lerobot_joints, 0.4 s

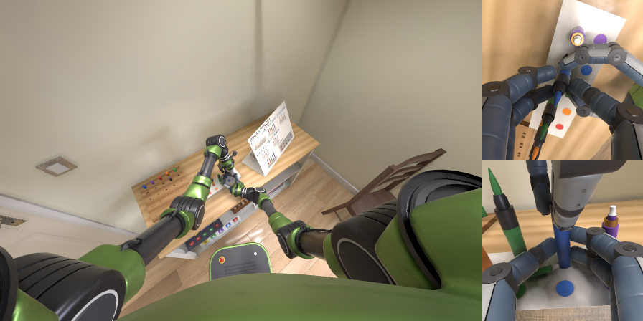R joints -11 4 50 107 -60 -35, 564 7 65, 88 46 -10, 46 -89 0, 8, tips 0 -12 145, 12 12 146, -12 13 145. L joints -20 28 63 29 -106 65, 568 8 109, 9 9 -99, -76 -64 -13, 13, tips 0 15 144, 12 -15 147, -12 -14 146. Torso joints 747. Base. Camera 104 -11 939, 53 -8 -84, -15 -99 0
{"right_j1.pos": -11.2, "right_j2.pos": 4.4, "right_j3.pos": 50.3, "right_j4.pos": 106.8, "right_j5.pos": -60.3, "right_j6.pos": -34.8, "right_grip.pos": 6, "right_thumb_x.pos": 0.0, "right_thumb_y.pos": -12.3, "right_thumb_z.pos": 144.6, "right_index_x.pos": 11.5, "right_index_y.pos": 12.5, "right_index_z.pos": 145.6, "right_middle_x.pos": -11.5, "right_middle_y.pos": 12.5, "right_middle_z.pos": 145.1, "left_j1.pos": -19.9, "left_j2.pos": 27.8, "left_j3.pos": 62.9, "left_j4.pos": 28.8, "left_j5.pos": -106.2, "left_j6.pos": 64.8, "left_grip.pos": 10, "left_thumb_x.pos": 0.0, "left_thumb_y.pos": 15.2, "left_thumb_z.pos": 144.5, "left_index_x.pos": 11.5, "left_index_y.pos": -15.0, "left_index_z.pos": 146.5, "left_middle_x.pos": -11.5, "left_middle_y.pos": -14.3, "left_middle_z.pos": 146.3, "t1.pos": 747.1, "forward.pos": 0.0, "left.pos": 0.0, "turn_left.pos": 0.0}

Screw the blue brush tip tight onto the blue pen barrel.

{"right_j1.pos": -11.2, "right_j2.pos": 4.4, "right_j3.pos": 50.3, "right_j4.pos": 106.7, "right_j5.pos": -60.2, "right_j6.pos": -34.8, "right_grip.pos": 0, "right_thumb_x.pos": 0.0, "right_thumb_y.pos": 11.2, "right_thumb_z.pos": 132.0, "right_index_x.pos": 11.5, "right_index_y.pos": -5.8, "right_index_z.pos": 137.5, "right_middle_x.pos": -11.5, "right_middle_y.pos": -5.3, "right_middle_z.pos": 136.5, "left_j1.pos": -19.5, "left_j2.pos": 21.5, "left_j3.pos": 72.6, "left_j4.pos": 30.8, "left_j5.pos": -83.7, "left_j6.pos": 107.6, "left_grip.pos": 17, "left_thumb_x.pos": 0.0, "left_thumb_y.pos": 19.3, "left_thumb_z.pos": 145.0, "left_index_x.pos": 11.5, "left_index_y.pos": -19.1, "left_index_z.pos": 146.5, "left_middle_x.pos": -11.5, "left_middle_y.pos": -19.1, "left_middle_z.pos": 146.3, "t1.pos": 747.1, "forward.pos": -0.1, "left.pos": -0.2, "turn_left.pos": 0.0}
